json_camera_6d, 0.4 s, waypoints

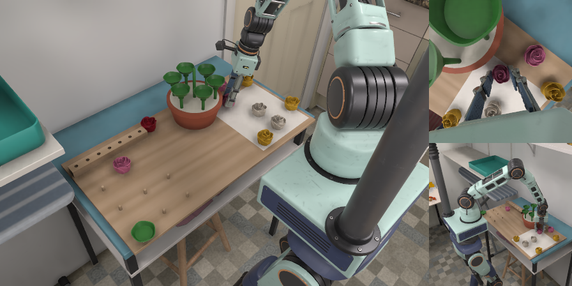R 49 -156 1212, -27 68 68, -6 -72 69, 42. Base. Camera 1586, 3 -70 -72
{"arm": {"position": [0.049, -0.156, 1.212], "rotation": [-0.961, -0.149, -0.233, -0.056, -0.718, 0.693], "gripper": 0.042}, "base": [0.000, 0.000, 0.000]}

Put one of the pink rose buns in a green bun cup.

{"arm": {"position": [0.050, -0.165, 1.202], "rotation": [-0.961, -0.149, -0.233, -0.056, -0.719, 0.693], "gripper": 0.039}, "base": [0.000, 0.000, 0.000]}
